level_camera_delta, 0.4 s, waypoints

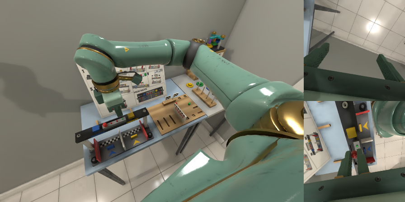R -122 329 245, 1 100 0, 43 0 -90, 13. L -498 282 36, 0 100 0, -81 0 -58, 110. Base. Camera 531, 0 74 67, 100 0 0

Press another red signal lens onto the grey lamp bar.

R468518475500500500487 L501500501500500500500 B500500500
